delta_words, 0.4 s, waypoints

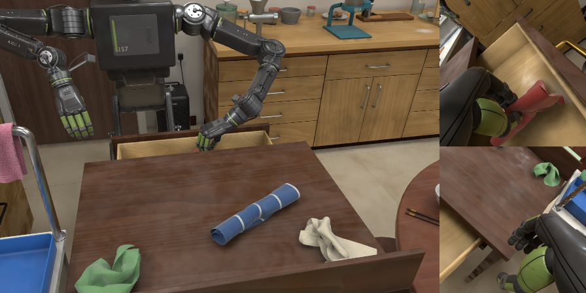R -395 610 1036, 14 99 9, 45 1 -89, 44, tips 15 17 124, 21 76 125, 4 76 125, -13 77 121, -27 79 109. L -36 757 1146, -21 98 -5, 96 21 19, 0, tips 16 -40 123, 21 -55 125, 4 -54 125, -12 -49 122, -27 -51 109. Base. Camera 1496, 1 54 84, 100 -1 0

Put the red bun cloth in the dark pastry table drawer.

R right 0 open 1t500500500m500500500r500500500l500500500 L right 54 down 26 away 12 tipleft 3t501493498i500505499m500503499r500499500l500500500 B500500500
